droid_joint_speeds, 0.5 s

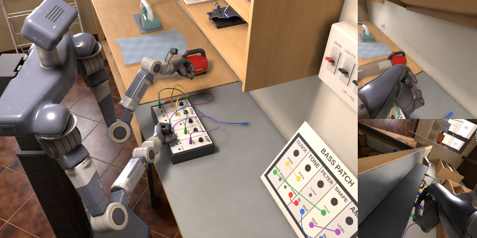R joints 39 38 -110 97 13 -8 -57, 412 140 923, 83 48 -29, -50 86 0, 0, tips 15 36 106, 18 56 108, 7 45 62, -10 43 56, -22 42 50. L joints -44 34 70 122 -31 -67 56, 503 366 1072, 78 -6 -62, -8 -100 0, 9, tips 18 -30 106, 18 -64 107, 6 -43 74, -10 -40 66, -21 -39 59. Torso joints 627. Base. Camera 489 -1014 2053, -4 74 -67, 100 2 -3

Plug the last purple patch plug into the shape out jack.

[-0.01, 0.00, 0.01, 0.03, 0.00, -0.03, 0.00, 1.00, 0.000, 0.000, 0.000, 0.000, 0.000, 0.000, 0.000, 0.000, 0.000, 0.000, 0.000, 0.000, 0.000, 0.000, 0.000, 0.00, 0.00, 0.00, 0.00, 0.00, 0.00, 0.00, 0.90, 0.000, 0.000, 0.000, 0.000, 0.000, 0.000, 0.000, 0.000, 0.000, 0.000, 0.000, 0.000, 0.000, 0.000, 0.000, 0.000, 0.000, 0.000, 0.000]
